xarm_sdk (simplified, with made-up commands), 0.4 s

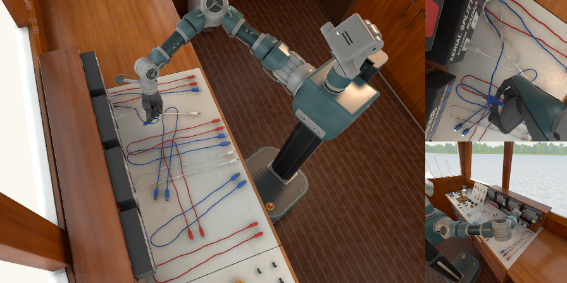R 527 -402 926, 45 71 -54, -31 -44 -84, 4, tips 18 33 106, 19 59 109, 6 45 63, -10 43 56, -22 42 51. Base. Camera 810 165 1985, -36 -30 -89, -75 65 8
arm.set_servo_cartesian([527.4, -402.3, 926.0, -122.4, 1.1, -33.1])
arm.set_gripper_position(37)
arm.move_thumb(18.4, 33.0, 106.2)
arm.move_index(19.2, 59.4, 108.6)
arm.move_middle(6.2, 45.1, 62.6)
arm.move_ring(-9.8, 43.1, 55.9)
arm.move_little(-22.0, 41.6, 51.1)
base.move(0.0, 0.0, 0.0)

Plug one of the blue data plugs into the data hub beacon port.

arm.set_servo_cartesian([565.4, -398.1, 911.3, -162.2, -20.1, -25.5])
arm.set_gripper_position(0)
arm.move_thumb(18.9, 44.0, 101.1)
arm.move_index(20.6, 47.6, 102.1)
arm.move_middle(6.2, 45.2, 62.5)
arm.move_ring(-9.9, 43.3, 55.7)
arm.move_little(-21.7, 41.6, 51.1)
base.move(0.1, 0.0, 0.0)
